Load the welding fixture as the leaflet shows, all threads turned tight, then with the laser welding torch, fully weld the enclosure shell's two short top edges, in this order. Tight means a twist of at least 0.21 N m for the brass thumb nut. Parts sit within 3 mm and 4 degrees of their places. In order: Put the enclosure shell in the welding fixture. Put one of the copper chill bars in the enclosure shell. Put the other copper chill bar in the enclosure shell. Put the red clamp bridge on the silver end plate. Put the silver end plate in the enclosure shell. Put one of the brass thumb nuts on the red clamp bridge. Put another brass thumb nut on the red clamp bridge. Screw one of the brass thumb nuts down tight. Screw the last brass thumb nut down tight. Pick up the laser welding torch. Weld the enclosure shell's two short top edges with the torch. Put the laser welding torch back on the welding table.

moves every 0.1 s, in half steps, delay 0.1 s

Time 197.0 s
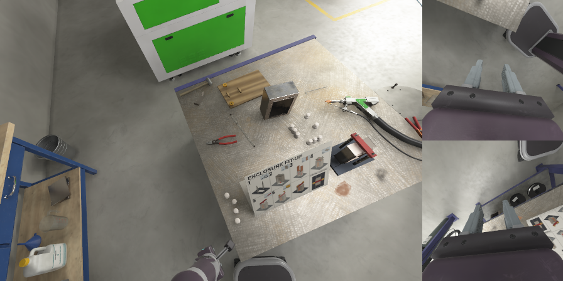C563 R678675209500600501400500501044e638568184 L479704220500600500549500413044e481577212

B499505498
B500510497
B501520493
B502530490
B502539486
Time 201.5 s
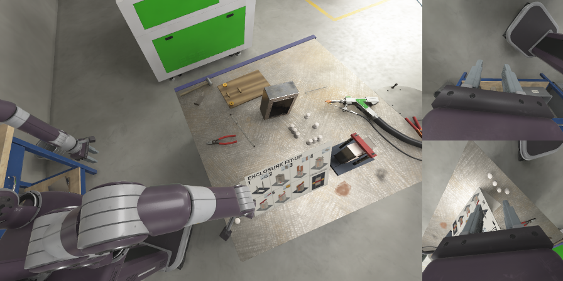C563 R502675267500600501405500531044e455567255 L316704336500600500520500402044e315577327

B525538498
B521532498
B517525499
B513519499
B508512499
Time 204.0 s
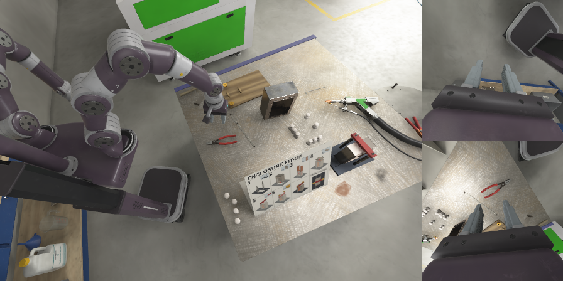C563 R489675369500600501401500517044e445567351 L295704411500600500534500406044e295577403

B571495527
B571495528
B570496527
B569496526
B566495525
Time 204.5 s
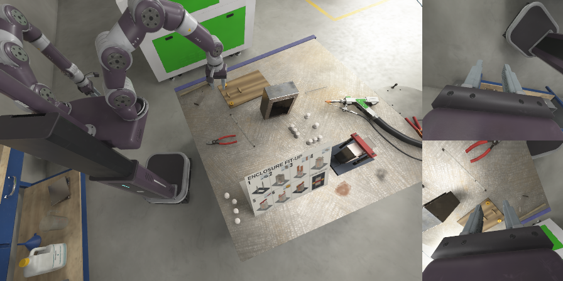C563 R489675419500600501400500508044e446567396 L292704442500600500543500410044e292577434

B562495524
B557496522
B552496519
B545497517
B538497515
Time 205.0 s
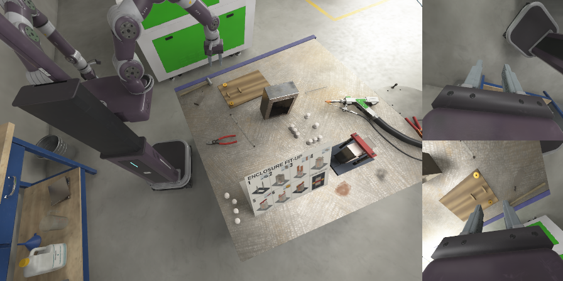C563 R486675458500600501400500500044e445567432 L287704467500600499550500413044e289577457

B530498512
B522498508
B514499505
hold
hold
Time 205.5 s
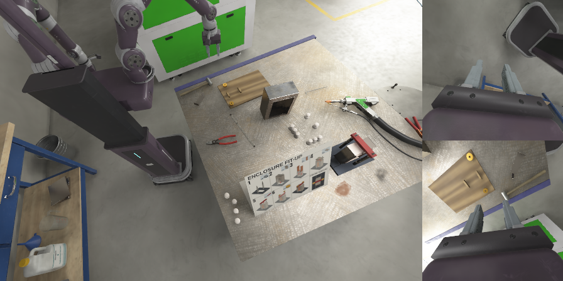C563 R484675472500600501400500497044e444567445 L285704475500600499552500415044e287577466

hold
hold
hold
hold
hold
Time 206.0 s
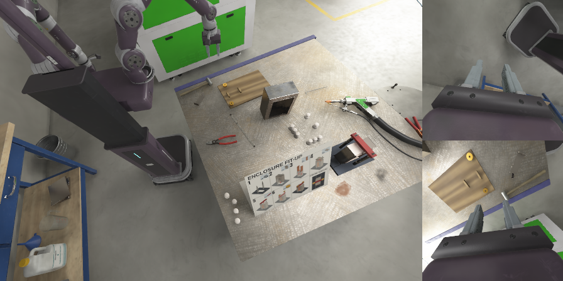C563 R484675472500600501400500497044e444567445 L285704475500600500552500415044e287577466

hold
R498500496
R500508500
R504522504
R510548507
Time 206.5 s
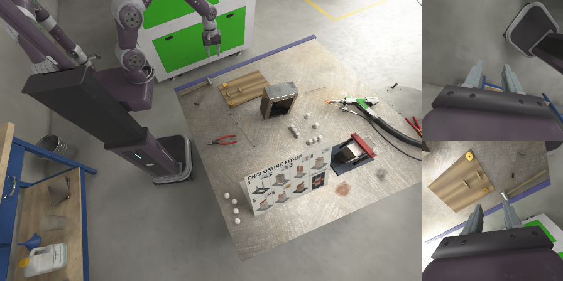C563 R484677473500600501400500497044e445569446 L285704475500600500552500415044e287577466

R513572511
R519592513
R521602517
R521608517
R521608517
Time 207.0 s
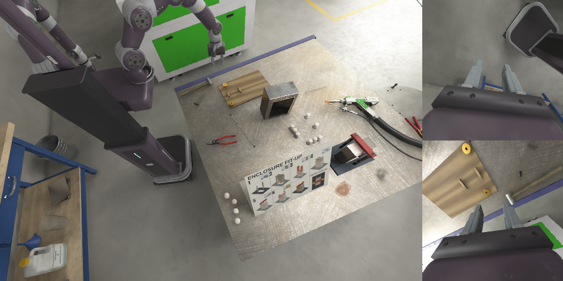C563 R489701477499600500400499497044e455588453 L285704475500600500552500415044e287577466

R521610517500498498500
R523608517
R521604517
R519594515
R515574511
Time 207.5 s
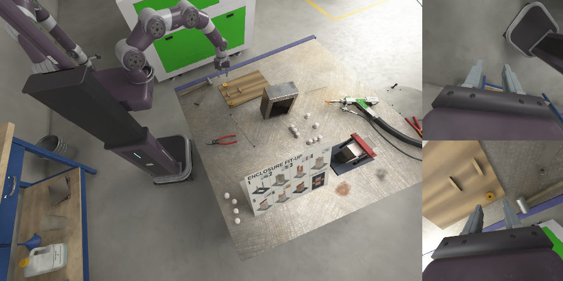C563 R495729481499600499400499496044e461615458 L285704475500600500552500415044e287577466

R510552509
R506526504
hold
hold
hold
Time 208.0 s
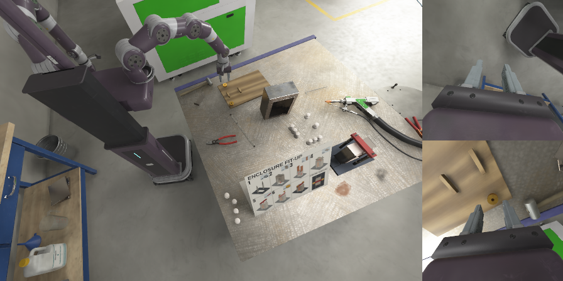C563 R496736483500600500400500496044e462623459 L285704475500600500552500415044e287577466

hold
R498502500
R498510500
R498520498
R500526498500500498500
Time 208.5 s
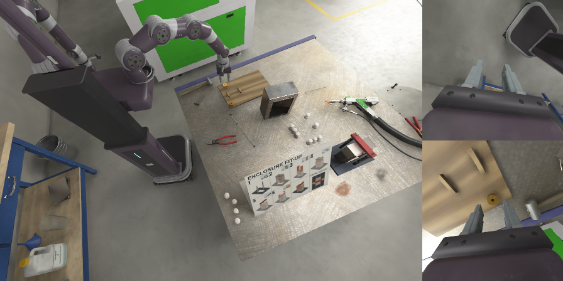C563 R496739483500600500400500496044e462626459 L285704475500600500552500415044e287577466

R498534498
R498540498
R498538498
R500530498
R498520500
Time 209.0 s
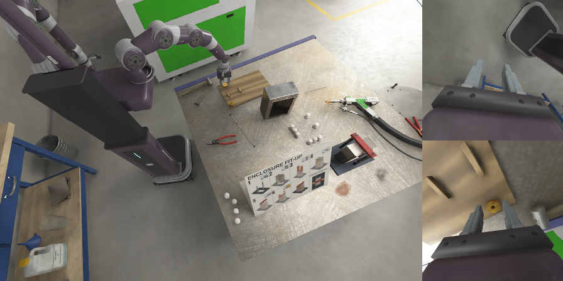C563 R496748483500600500400500496044e461636458 L285704475500600500552500415044e287577466

R498512498
hold
hold
hold
hold
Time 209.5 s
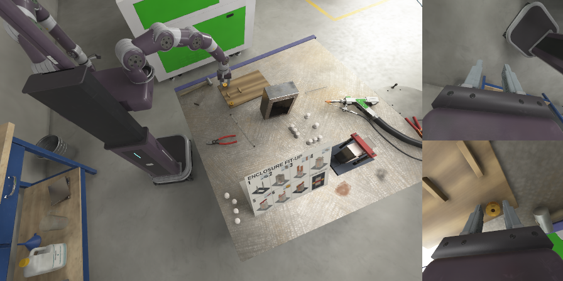C563 R496750483500600500400500496044e461638458 L285704475500600500552500415044e287577466

R498498500500500500460
R498498500500500500460
R500498498500500500460
hold
hold
